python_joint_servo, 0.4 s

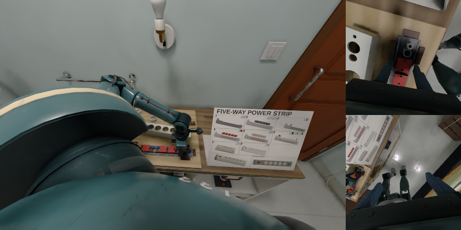R joints 134 48 -104 111 -57 98 -118, 368 -196 437, 0 0 -100, 0 -100 0, 110. L joints 57 65 -93 122 60 -71 16, 323 260 48, 0 0 -100, -72 -69 0, 52. Torso joints 450. Base. Head 47 45. Camera 85 60 601, 48 52 -70, 73 -68 0
right.servo_j([2.334, 0.846, -1.818, 1.945, -0.988, 1.706, -2.065])
right.gripper.move(0.110)
left.servo_j([1.001, 1.128, -1.615, 2.122, 1.046, -1.238, 0.283])
left.gripper.move(0.052)
torso.move(0.450)
base.move(0.000, 0.000, 0.000)
head.move(0.824, 0.778)

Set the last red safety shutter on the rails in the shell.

left.servo_j([1.040, 1.371, -1.560, 2.180, 1.173, -1.220, 0.091])
